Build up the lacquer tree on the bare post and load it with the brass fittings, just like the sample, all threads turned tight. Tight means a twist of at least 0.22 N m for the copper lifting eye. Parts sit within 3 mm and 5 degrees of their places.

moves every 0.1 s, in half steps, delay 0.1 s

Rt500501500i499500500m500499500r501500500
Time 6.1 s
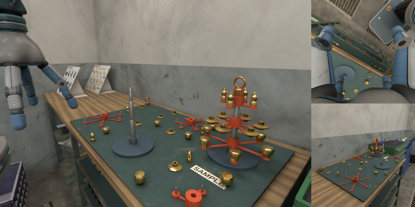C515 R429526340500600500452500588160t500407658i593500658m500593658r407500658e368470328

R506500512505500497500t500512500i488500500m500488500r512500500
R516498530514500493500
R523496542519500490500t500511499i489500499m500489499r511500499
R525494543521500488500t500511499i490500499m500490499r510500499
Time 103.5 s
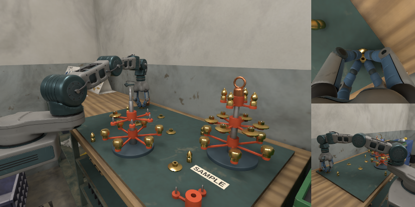C515 R477575522501600500572500570016t500482658i517500657m500517658r483500657e446509456

Rt500505500i495500500m500495500r505500500
hold
Rt500500499i500500499m500495500r505500500
Rt500503498i496500498m500496498r503500498
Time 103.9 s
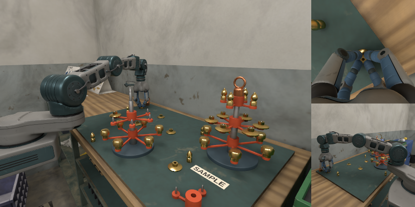C515 R477575522501600500572500570013t500483658i517500658m500515659r485500658e446509456

Rt500507496i491500495m500492495r507500495
Rt500510495i486500493m500488492r511500493
Rt500509496r512500494
hold
Ri488500494m500488494
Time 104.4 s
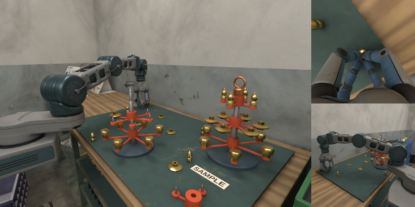C515 R477575522501600500572500569011t500485657i515500657m500515657r485500657e446509456

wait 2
R500488498
R499474494
R501466478502498499500
R504462458503498497500
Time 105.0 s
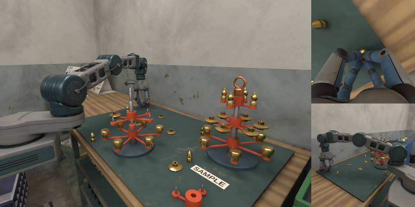C515 R477571520501600501571499570011t500485657i515500657m500515657r485500657e446506454

R506458431501498496500
R505456415501498494500
R507454405503498495500
R511452400503498495500
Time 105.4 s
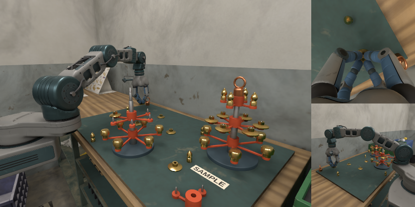C515 R478563506505600502570495571011t500485657i515500657m500515657r485500657e444497442

R513454398501496494500e481452403
R515454399
R519452400501498496500
R524452403
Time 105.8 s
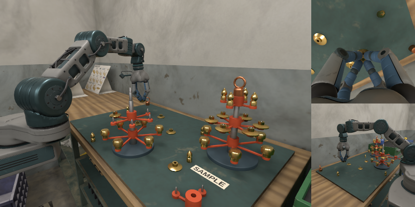C515 R482552481509599505568490572011t500485657i515500657m500515657r485500657e440484416

R526450405500500498500
R528448406
R532448407498500500500
R536448408
